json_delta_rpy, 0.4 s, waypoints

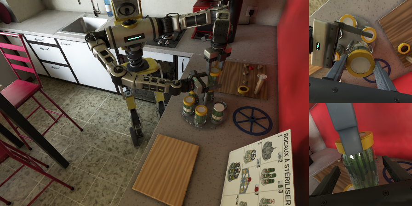R 465 317 1090, -3 99 -11, 100 3 0, 95. L 467 314 1153, 0 0 -100, -9 100 0, 58. Base. Camera 1106 -112 1725, -68 12 -73, 27 96 -10

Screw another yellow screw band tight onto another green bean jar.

{"right": {"position": {"x": 1.2, "y": -23.7, "z": -0.1}, "rotation": {"roll": 0.0, "pitch": 0.1, "yaw": 0.3}}, "left": {"position": {"x": -0.7, "y": -0.6, "z": 1.7}, "rotation": {"roll": 0.0, "pitch": 0.0, "yaw": 15.1}, "grip": 0.41}}
